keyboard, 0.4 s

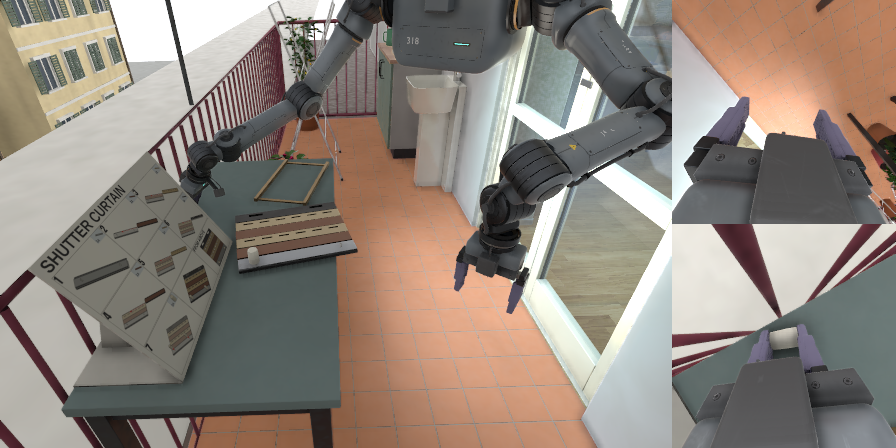R -490 613 1091, -45 87 21, 31 -6 95, 37. L 279 541 571, 0 100 0, -79 0 62, 94. Base. Camera 639, -2 54 84, 100 3 0

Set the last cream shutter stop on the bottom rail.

R> d19 r15 s2 k2 e12 l4 x10
